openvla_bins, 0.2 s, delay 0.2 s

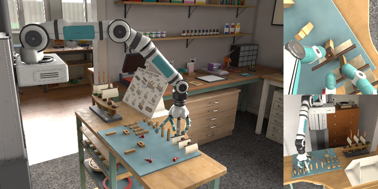R 191 193 1365, -1 95 32, 51 28 -81, 36, tips 0 -26 147, 113 -37 129, 15 21 147, -15 21 147, -112 -37 130. Base. Camera 703, 2 -95 -31

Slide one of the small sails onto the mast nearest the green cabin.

128 139 132 126 133 130 59 128 128 128 128 128 128 128 128 128 128 128 128 128 128 128 128 128 128
